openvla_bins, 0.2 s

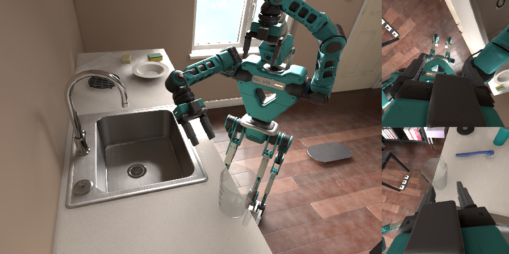R 39 37 806, 42 89 -16, -81 29 -50, 55. L 245 -246 907, -6 78 62, -88 -34 34, 94. Camera 1665, 5 -78 -62

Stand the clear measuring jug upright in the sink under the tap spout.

159 140 126 127 106 112 148 128 128 128 128 128 128 255
